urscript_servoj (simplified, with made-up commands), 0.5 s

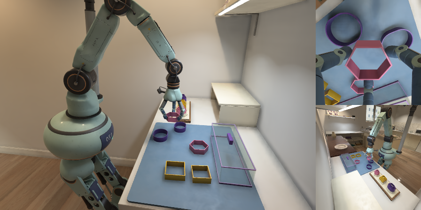R joints -12 22 118 -3 34 -13, 404 88 123, -1 -1 -100, 88 47 -1, 62, tips 0 -38 147, 34 20 146, -34 20 146. Torso joints 300. Base. Camera 476 -740 525, -16 91 -38, 99 17 -2
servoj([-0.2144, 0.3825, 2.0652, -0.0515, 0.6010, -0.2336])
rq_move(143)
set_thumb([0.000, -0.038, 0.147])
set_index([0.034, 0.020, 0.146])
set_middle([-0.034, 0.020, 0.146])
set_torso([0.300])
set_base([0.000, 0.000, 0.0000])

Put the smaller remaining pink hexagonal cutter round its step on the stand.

servoj([-0.4498, 0.4790, 1.8506, -0.0637, 0.7228, -0.0104])
rq_move(171)
set_thumb([0.000, -0.035, 0.146])
set_index([0.030, 0.017, 0.146])
set_middle([-0.029, 0.017, 0.146])
set_base([0.000, 0.000, 0.0001])
